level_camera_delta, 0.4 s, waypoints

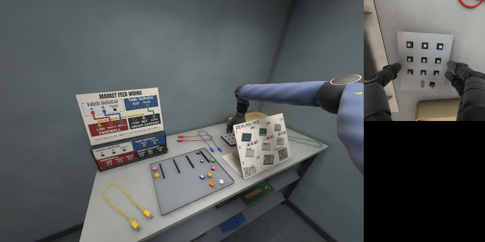R 418 547 794, 0 100 1, -30 -1 95, 110, tips 0 -68 177, 15 64 178, -15 64 179. Base. Camera 594, 0 46 89, 100 0 0

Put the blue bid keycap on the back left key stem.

R499482500500500501499t500501500i500500500m500500500 B500500500
